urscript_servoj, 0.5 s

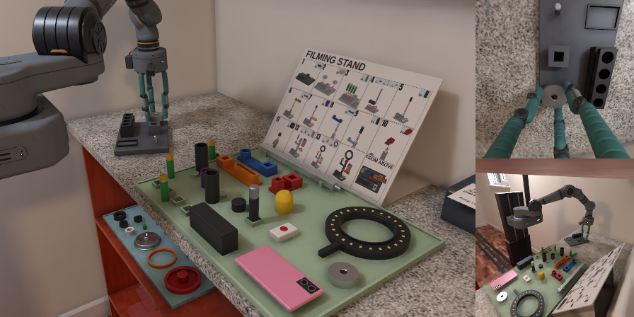R joints -13 -36 61 69 -16 57 -75, 521 391 936, 1 0 -100, -95 -33 -1, 47. Torso joints 871. Camera -2 -810 1386, 52 74 -43, 82 -57 -1
servoj([-0.2253, -0.6351, 1.0663, 1.2115, -0.2728, 1.0022, -1.3068])
rq_move(162)
set_torso([0.871])

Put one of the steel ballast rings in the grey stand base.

servoj([-0.2244, -0.6364, 1.1065, 1.2060, -0.2608, 0.9590, -1.2929])
rq_move(174)
